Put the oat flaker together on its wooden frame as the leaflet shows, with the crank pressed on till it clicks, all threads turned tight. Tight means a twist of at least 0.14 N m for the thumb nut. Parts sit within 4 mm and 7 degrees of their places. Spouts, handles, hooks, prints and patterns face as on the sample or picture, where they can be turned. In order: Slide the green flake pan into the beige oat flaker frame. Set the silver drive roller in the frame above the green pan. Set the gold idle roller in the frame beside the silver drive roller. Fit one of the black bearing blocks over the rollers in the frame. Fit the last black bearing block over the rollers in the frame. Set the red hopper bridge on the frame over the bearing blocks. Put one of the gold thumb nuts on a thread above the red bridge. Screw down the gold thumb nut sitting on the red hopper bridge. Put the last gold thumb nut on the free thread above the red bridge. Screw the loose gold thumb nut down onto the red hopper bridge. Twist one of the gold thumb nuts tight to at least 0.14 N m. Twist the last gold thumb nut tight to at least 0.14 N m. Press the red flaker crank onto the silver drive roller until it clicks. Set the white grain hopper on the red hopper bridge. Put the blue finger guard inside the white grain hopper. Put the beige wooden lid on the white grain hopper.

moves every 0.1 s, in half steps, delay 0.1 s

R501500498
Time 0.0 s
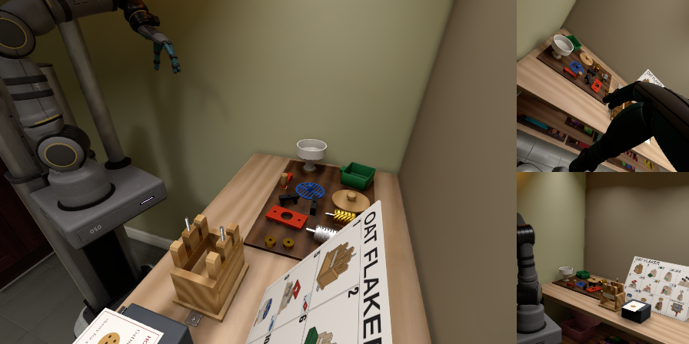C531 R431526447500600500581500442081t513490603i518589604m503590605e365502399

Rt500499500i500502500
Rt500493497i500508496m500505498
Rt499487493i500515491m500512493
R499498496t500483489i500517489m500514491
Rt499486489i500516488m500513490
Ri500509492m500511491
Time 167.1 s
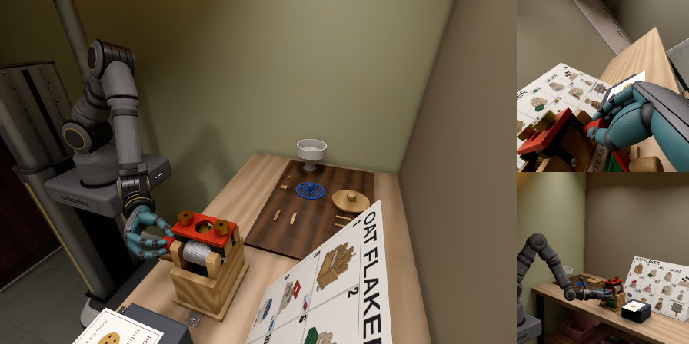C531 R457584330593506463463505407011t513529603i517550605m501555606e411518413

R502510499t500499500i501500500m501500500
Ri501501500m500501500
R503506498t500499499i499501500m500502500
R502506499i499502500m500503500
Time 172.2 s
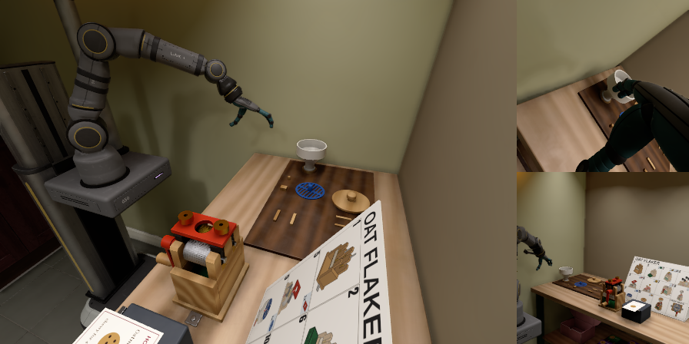C531 R494577454500600500600500492081t513469590i518610590m503610591e394507436

B520500500
B535500500
B548500500
B556500500
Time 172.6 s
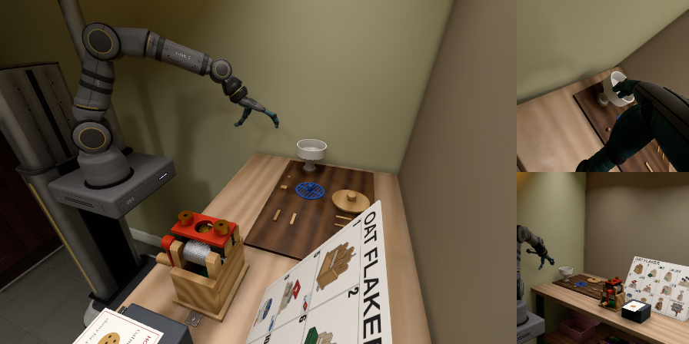C531 R498576452500600500600500492081t513469590i518610590m503610591e401507434

B560500500
B560500500
B557500500
B549500500
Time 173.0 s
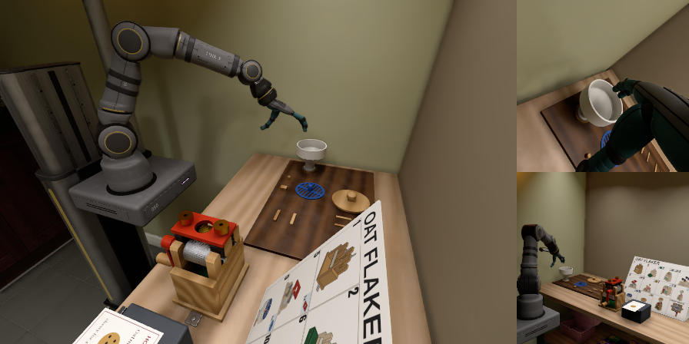C531 R524577442500600500600500492081t513469590i518610590m503610591e424507425

R499498498 B538500500
B524500500
hold
hold
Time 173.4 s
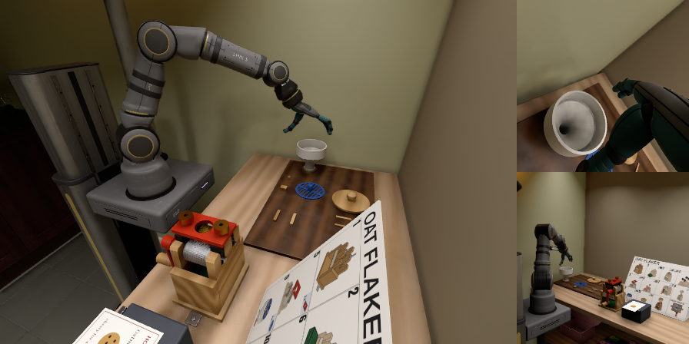C531 R540577436500600500600500492081t513469590i518610590m503610591e440507419

R498498501 B500500500
R515508506
R530520510500502500500
R526524510
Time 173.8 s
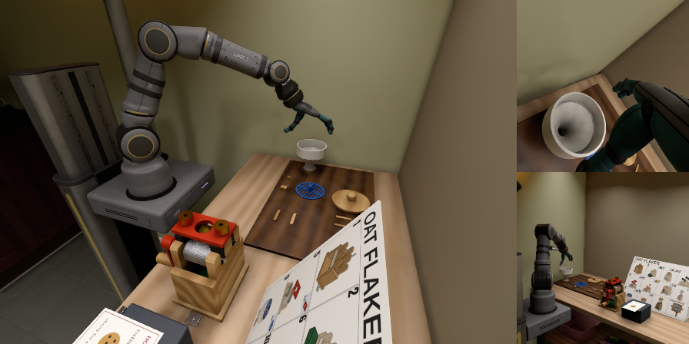C531 R541577436500600500600500492081t513469590i518610590m503610591e441508419

R515522506
R506516501
hold
hold
